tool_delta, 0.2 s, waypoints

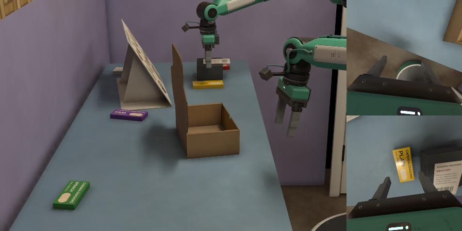R 120 621 2195, 0 100 0, 0 0 100, 71. L 279 575 1379, -17 98 -3, -15 0 99, 86. Base. Camera 727, -1 36 93, 100 4 0

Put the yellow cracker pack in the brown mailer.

R501500505 L500500500
